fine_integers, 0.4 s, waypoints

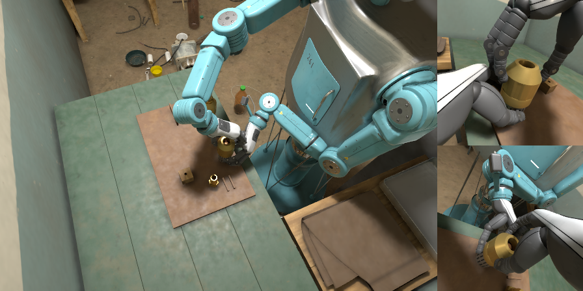R 410 56 893, 0 1 -100, -97 25 0, 51, tips 15 13 124, 24 79 125, 7 80 125. L 408 57 827, 81 -6 -59, -7 -100 0, 42, tips 15 -18 124, 19 -74 125, 5 -75 125. Base. Camera 569 457 1664, -15 -45 -88, -96 26 3
40961,5622,89285,-19202,24854,90,5120,1499,1335,12433,2398,7905,12527,654,8005,12502,40823,5714,82686,27696,-1030,14091,4236,1466,-1753,12444,1949,-7443,12537,531,-7534,12520,0,0,0

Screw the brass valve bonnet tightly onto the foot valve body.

40942,5618,89285,-8898,30102,-6,3558,1702,3870,11938,2261,6652,12334,624,6694,12217,40782,5681,82758,27687,-1019,14099,2738,1925,-5638,11155,2000,-4936,11752,574,-6035,12037,8,-11,-2
